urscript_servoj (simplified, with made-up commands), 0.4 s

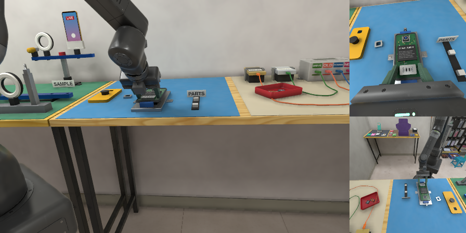R joints 6 29 104 73 27 80, 543 29 907, 60 37 -71, 53 -85 0, 55. Torso joints 416. Camera 23 -518 1100, 72 61 -35, 63 -78 -6
servoj([0.0990, 0.5110, 1.8196, 1.2795, 0.4628, 1.3973])
rq_move(128)
set_torso([0.416])

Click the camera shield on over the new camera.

servoj([-0.0599, 0.4640, 1.7752, 1.1255, 0.4190, 1.6493])
rq_move(137)
set_torso([0.417])
